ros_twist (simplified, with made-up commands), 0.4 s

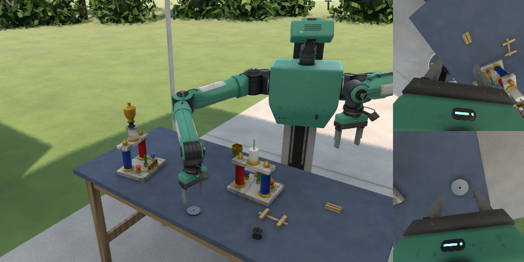R 695 -368 73, 0 0 -100, 86 -50 -1, 74. L 462 183 272, 0 0 -100, 53 -85 0, 78. Base. Camera 1739 16 869, -86 -30 -42, -32 95 -3

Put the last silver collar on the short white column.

right_twist: {linear: {x: 0.005, y: -0.006, z: -0.033}, angular: {x: -0.01, y: 0.00, z: -0.01}}
right_gripper: {position: 0.074}
left_twist: {linear: {x: 0.000, y: 0.000, z: 0.000}, angular: {x: 0.00, y: 0.00, z: 0.00}}
left_gripper: {position: 0.078}
cmd_vel: {linear: {x: 0.000, y: 0.000}, angular: {z: 0.000}}
